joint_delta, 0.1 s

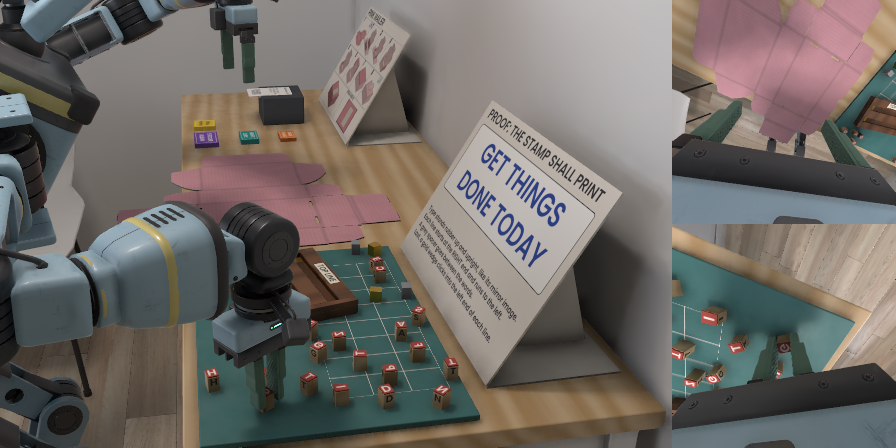R joints 124 104 -95 121 -93 87 -92, 329 -521 35, 1 0 -100, -94 -33 -1, 17. L joints 136 26 -71 87 102 -115 65, 519 137 273, 0 0 -100, 0 -100 0, 110. Torso joints 329. Base. Camera 74 -1271 620, 38 83 -41, 91 -42 1

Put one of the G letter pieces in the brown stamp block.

R504501517501510519500497
